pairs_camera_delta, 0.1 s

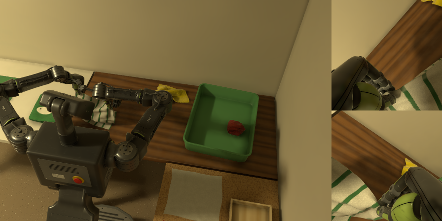R -286 -28 1818, -2 68 73, 34 -68 65, 0, tips 15 35 126, 20 49 125, 4 51 127, -12 47 122, -28 49 109. L -466 -104 1888, -3 69 72, -45 64 -63, 0, tips 15 -38 125, 21 -53 126, 3 -50 127, -12 -46 122, -28 -49 109. Base. Camera 2248, 2 -69 -72

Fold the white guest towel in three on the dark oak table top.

R: position x=-17 y=-31 z=+3 rotation rx=+0.2 ry=+1.6 rz=+2.2 grip=-1 thumb thumb_x=+1 thumb_y=+18 thumb_z=-6 index index_x=+0 index_y=-6 index_z=-3 middle middle_x=+1 middle_y=-7 middle_z=-3 ring ring_x=+0 ring_y=+0 ring_z=+0 little little_x=+0 little_y=+0 little_z=+0 | L: position x=-10 y=-40 z=+11 rotation rx=+0.1 ry=+1.5 rz=+1.4 grip=+1 thumb thumb_x=+2 thumb_y=-16 thumb_z=-6 index index_x=-1 index_y=+9 index_z=-4 middle middle_x=+1 middle_y=+6 middle_z=-3 ring ring_x=+0 ring_y=+0 ring_z=+0 little little_x=+0 little_y=+0 little_z=+0 | base forward=+0 left=+0 turn_left=+0.0
